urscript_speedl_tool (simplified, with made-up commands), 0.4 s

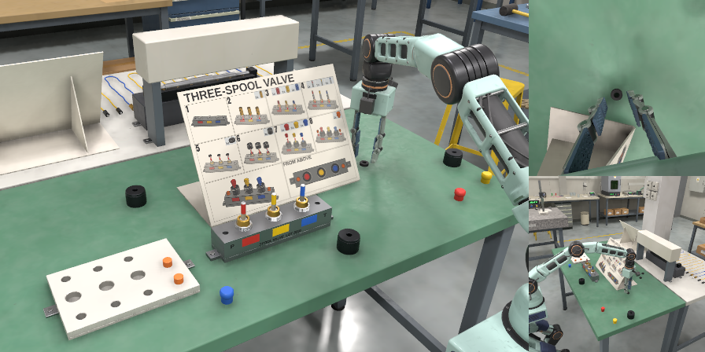R 280 653 1264, -1 100 1, 87 1 -49, 42. Base. Camera 695, 1 50 87, 100 -2 0

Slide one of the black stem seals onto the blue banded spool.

speedl(in_tool([0.010, 0.001, 0.031, 0.00, 0.00, 0.00]), a=5)
rq_move(178)
set_base([0.000, 0.000, 0.000])
